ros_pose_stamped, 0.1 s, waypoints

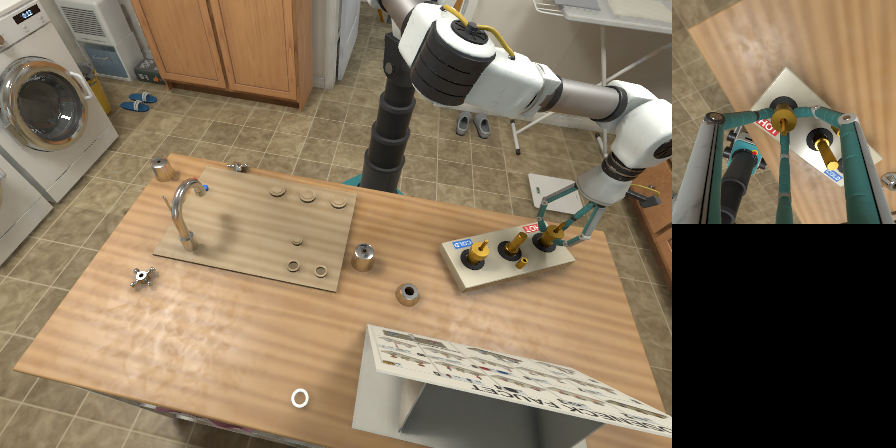R 633 -57 78, 0 0 -100, -12 -99 0, 32, tips 0 -23 199, 20 11 199, -17 12 199. Base. Camera 699 -757 698, -47 36 -81, 55 83 5
pose: {position: {x: 0.6325, y: -0.0569, z: 0.0783}, orientation: {x: 0.998, y: -0.062, z: -0.001, w: 0.001}}
gripper: {position: 0.0319}
thumb: {thumb_x: 0.0000, thumb_y: -0.0233, thumb_z: 0.1988}
index: {index_x: 0.0202, index_y: 0.0108, index_z: 0.1989}
middle: {middle_x: -0.0174, middle_y: 0.0116, middle_z: 0.1991}
base: {forward: 0.0000, left: 0.0000, turn_left: 0.000}

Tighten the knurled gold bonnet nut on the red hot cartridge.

pose: {position: {x: 0.6314, y: -0.0558, z: 0.0801}, orientation: {x: 0.998, y: -0.068, z: -0.001, w: 0.001}}
gripper: {position: 0.0115}
thumb: {thumb_x: 0.0000, thumb_y: -0.0203, thumb_z: 0.1978}
index: {index_x: 0.0157, index_y: 0.0089, index_z: 0.1973}
middle: {middle_x: -0.0139, middle_y: 0.0081, middle_z: 0.1976}
base: {forward: 0.0000, left: -0.0002, turn_left: 0.001}
